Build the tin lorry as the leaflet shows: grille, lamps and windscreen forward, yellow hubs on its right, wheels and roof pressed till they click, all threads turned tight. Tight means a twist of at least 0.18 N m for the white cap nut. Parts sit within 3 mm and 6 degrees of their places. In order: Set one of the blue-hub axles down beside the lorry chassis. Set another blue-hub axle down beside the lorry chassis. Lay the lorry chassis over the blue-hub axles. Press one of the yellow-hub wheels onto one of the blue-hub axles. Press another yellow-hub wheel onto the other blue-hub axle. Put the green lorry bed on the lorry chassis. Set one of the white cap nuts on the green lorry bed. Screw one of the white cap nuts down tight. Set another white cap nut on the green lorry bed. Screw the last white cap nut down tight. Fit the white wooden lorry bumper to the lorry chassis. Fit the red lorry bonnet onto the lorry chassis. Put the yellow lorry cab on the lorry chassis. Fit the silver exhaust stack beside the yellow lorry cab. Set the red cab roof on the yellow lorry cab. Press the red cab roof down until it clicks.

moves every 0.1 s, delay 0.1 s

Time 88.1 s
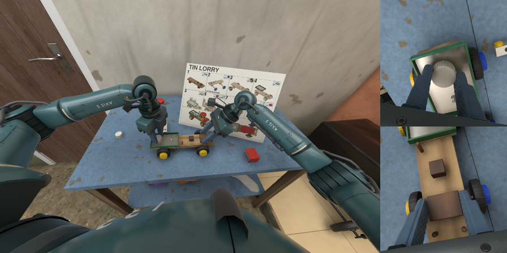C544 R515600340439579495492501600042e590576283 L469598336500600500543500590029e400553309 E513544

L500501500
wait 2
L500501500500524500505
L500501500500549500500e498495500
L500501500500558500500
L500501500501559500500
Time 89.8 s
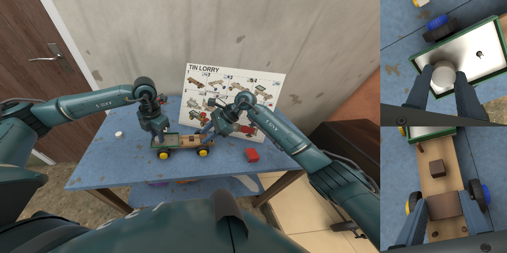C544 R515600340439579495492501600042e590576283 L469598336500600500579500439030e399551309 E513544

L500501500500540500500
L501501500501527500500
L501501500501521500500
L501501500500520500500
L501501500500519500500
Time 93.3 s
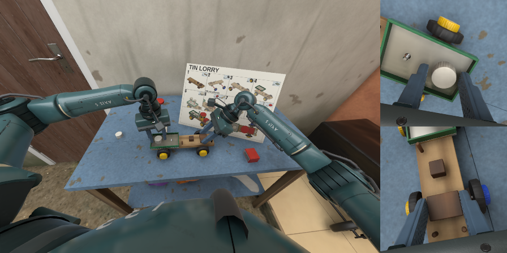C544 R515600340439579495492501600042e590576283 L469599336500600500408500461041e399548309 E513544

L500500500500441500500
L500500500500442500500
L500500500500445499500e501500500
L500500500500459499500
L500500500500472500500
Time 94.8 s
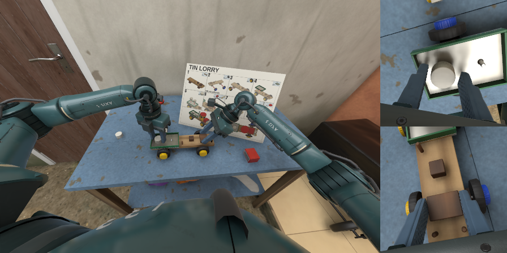C544 R515600340439579495492501600042e590576283 L469599336500600500596500472041e399551309 E513544

L500500500500442500500
L500500500500441500500e500500500
L500500500500442500500
L500500500499442500500
L500500500499442500500
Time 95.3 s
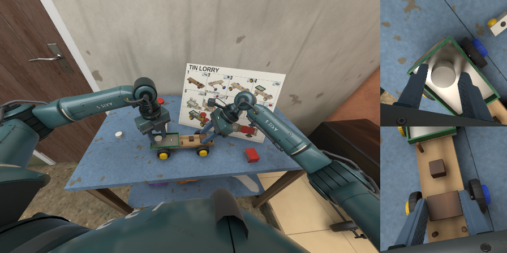C544 R515600340439579495492501600042e590576283 L469599336500600500568500574041e400552309 E513544

L500500500500450500485
L500500500500491500500
L500500500500535500500
L500500500500555500500e499494501
L500500500500559500500
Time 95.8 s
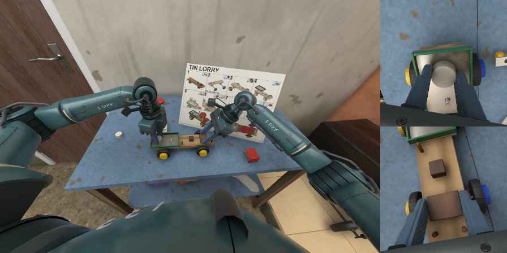C544 R515600340439579495492501600042e590576283 L469599336500600500536500593030e400553309 E513544

L500500500500558500494
L500500500501559500500
L500500500501559500500
L500500500501559500500
L500500500500558500500
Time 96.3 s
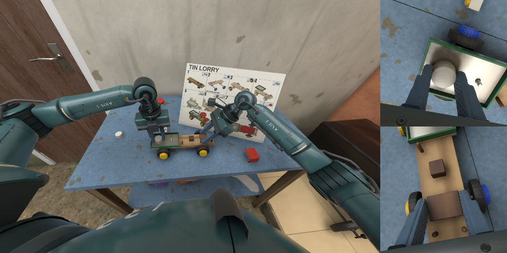C544 R515600340439579495492501600042e590576283 L469599336500600500600500508030e399551309 E513544

L500500500500558500500
L500500500501559500500e500493501
L501500500501559500500
L501500500500558500500
L501500500500559500500
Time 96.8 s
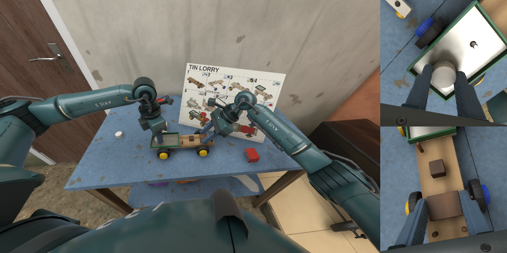C544 R515600340439579495492500600042e590576283 L469599336500600500551500414030e399549309 E513544

L500500500501559500500
L500500500501559500500
L500500500501558500500
L501500500501555500500
L501500500501542500500
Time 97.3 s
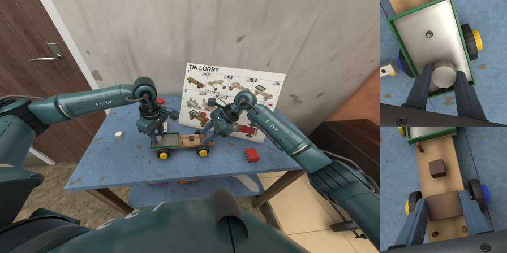C544 R515600340439579495492500600042e590576283 L468599336500600500445500416030e399549309 E513544

L501499500500528499500
L500499500500521499500
L500499500500519499500
L501499500500519499500
L501499500500522500500e498495500
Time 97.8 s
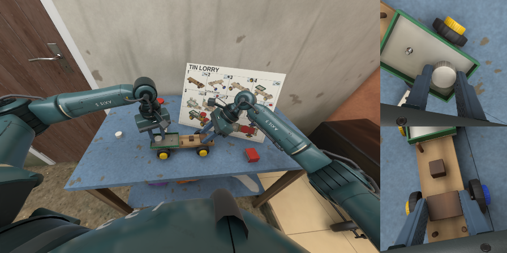C544 R515600340439579494492501600042e590576283 L469599336500600500408500460030e399548309 E513544

L501499500501536500500
L500500500501550499500
L500500500500557499500
L500499500500554500500
L500499500500534500500
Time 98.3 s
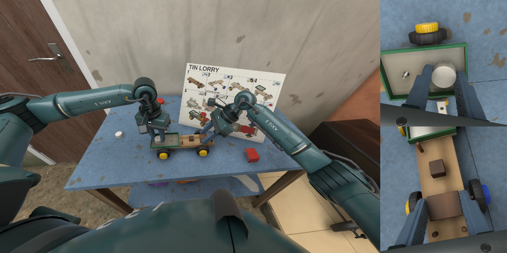C544 R515600340439579494492501600042e590576283 L469599336500600500406500535030e399547309 E513544

hold
hold
L500500500500500500500
L500500500500496500511
L500500500500475500500
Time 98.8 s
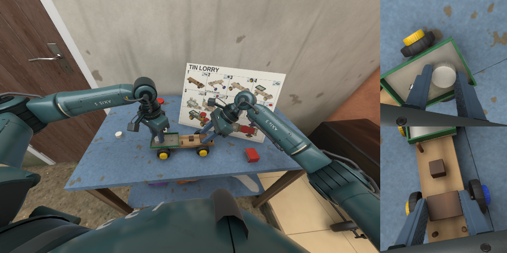C544 R515600340438579495492501600042e590576283 L469599336500600500421500561030e399547309 E513544

L500499500500453500500
L500500500500444500500
L500501499499442500500e500500500
L500500499499442500500
L500500500500441500500
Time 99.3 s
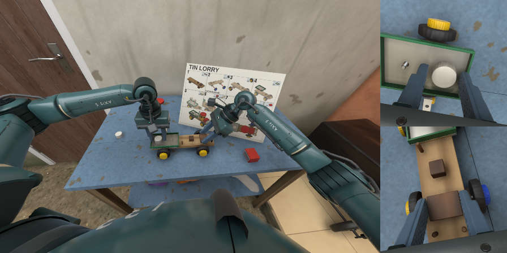C544 R515600340439579495492501600042e590576283 L469599336500600500401500484041e399548309 E513544

L500500500500441500500
L500500500500442500500
L500500500500442500500
L500500500500442500500e499498500
L500500500500442500500
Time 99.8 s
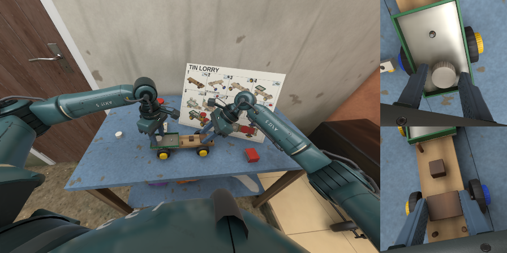C544 R515600340438579495492501600042e590576283 L469599336500600500471500404041e399549309 E513544

L500500500500444500500
L500500500500458500500
L500500500500473500500
L500500500500479500500
L500500500500481500500
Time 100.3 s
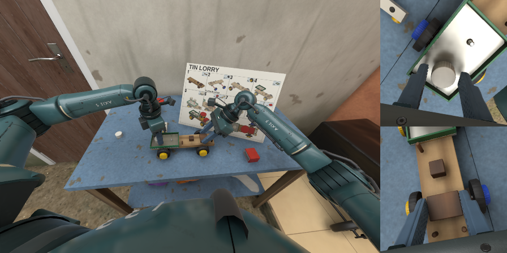C544 R515600340439579495492501600042e590576283 L469598336500600500555500417041e399549309 E513544

L500500500500481500500
L500500500500478500500
L500500500500464500500
L500500500500450500500
L500500500500443500500
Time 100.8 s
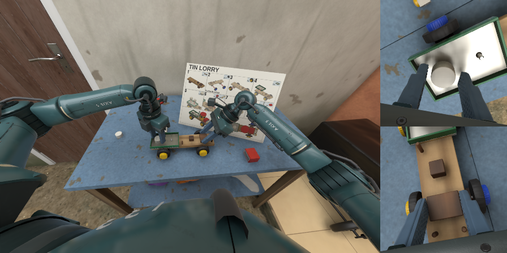C544 R515600340439579495492501600042e590576283 L469598336500600500588500452041e399550309 E513544

L500500500500442500500
L500500500500442500500e500500500
L500500500500442500500
L500500500500441500500
L500500500500441500500
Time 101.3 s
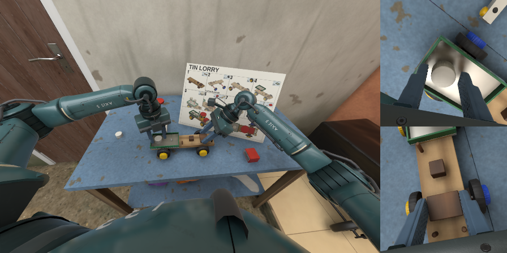C544 R515600340439579495492501600042e590576283 L469598336500600500582500557041e400551309 E513544

L500500500500442500500
L500500500500450500485
L500500500500491500500
L500500500500536500500e498494500
L500500500500555500500
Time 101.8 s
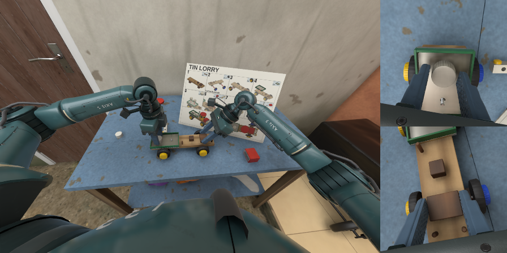C544 R515600340439579495492501600042e590576283 L469598336500600500517500598032e400553309 E513544

L500500500500558500500
L500500500500558500500
L500500500500559500494
L500500500500559500500
L500500500500558500500
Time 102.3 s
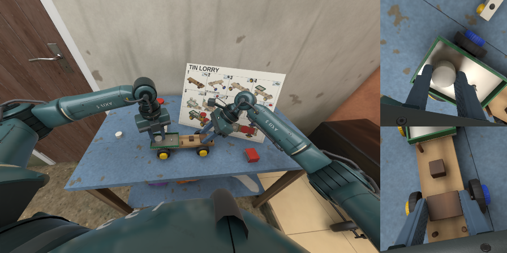C544 R515600340438579495492501600042e590576283 L469599336500600500595500530030e399551309 E513544

L500500500500558500500
L500500500501559500500
L500500500501559500500e500494501
L501500500501559501500
L501500500501558501500
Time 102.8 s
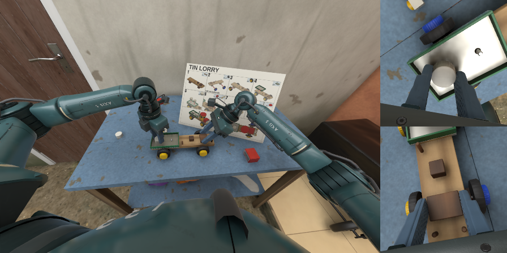C544 R515600340438579495492501600042e590576283 L469599336500600500569500427030e399550309 E513544

L501500500500555500500
L500500500500542500500
L500500500500528500500
L500500500501521500500
L501500500501519500500
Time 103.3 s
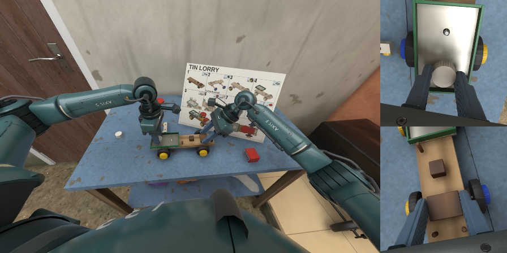C544 R515600340439579495492501600042e590576283 L469599336500600500488500401030e399549309 E513544

L501500500500519500500
L501500500500522499500
L500500500500536499500
L500500500501550500500
L500500500501557500500
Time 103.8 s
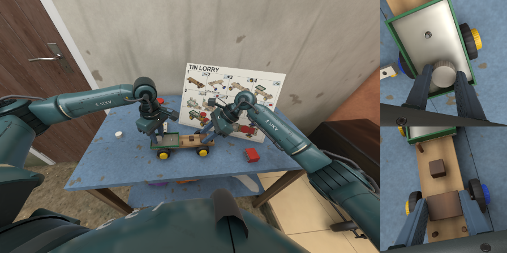C544 R515600340439579495492501600042e590576283 L469599336500600500443500418030e399549309 E513544

L501500500500556500500e498495500
L501500500500542500500
L500500500500527500500
L500500500500520500500
L500499500500519500500
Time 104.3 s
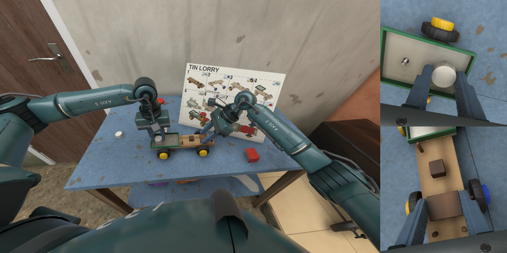C544 R515600340439579495492501600042e590576283 L469599336500600500401500489030e399547309 E513544

L500499500500519500500
L500500500500522500500
L500500500500536500500
L500500500500546500500
L500499500500532500500
